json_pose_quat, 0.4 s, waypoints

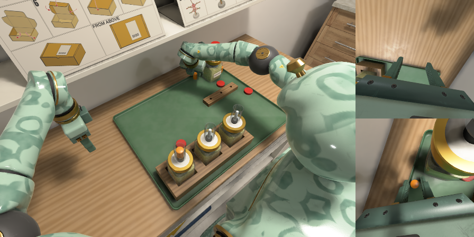R 717 -252 40, 25 -42 -87, -87 -50 -1, 30. L 552 319 180, 0 1 -100, 100 -1 0, 60. Base. Camera 135 260 662, 51 -34 -79, -59 -80 -4
{"right": {"position": [0.717, -0.252, 0.040], "rotation": [0.123, 0.836, -0.487, 0.221], "gripper": 0.030}, "left": {"position": [0.552, 0.319, 0.180], "rotation": [0.003, -0.709, -0.705, -0.004], "gripper": 0.060}, "base": [0.000, 0.000, 0.000]}

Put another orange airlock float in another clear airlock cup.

{"right": {"position": [0.717, -0.252, 0.041], "rotation": [0.124, 0.836, -0.487, 0.221], "gripper": 0.023}, "left": {"position": [0.551, 0.319, 0.180]}}
